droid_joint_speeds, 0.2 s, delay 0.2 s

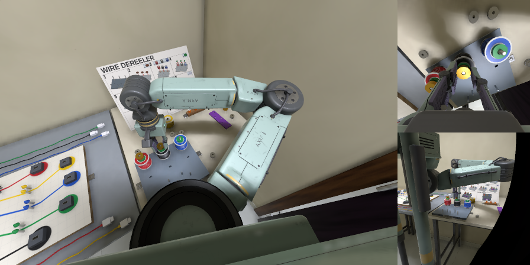R joints 53 97 -76 137 -75 94 -87, 528 92 876, 0 0 -100, -13 -99 0, 28. Torso joints 618. Base. Head -10 54. Camera 228 -12 1338, 58 -10 -81, -17 -99 0

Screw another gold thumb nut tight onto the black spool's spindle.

[0.05, 0.26, -0.10, -0.01, 0.10, -0.26, 2.05, 0.85, 0.000, 0.000, 0.000, 0.00, 0.00, 0.00]
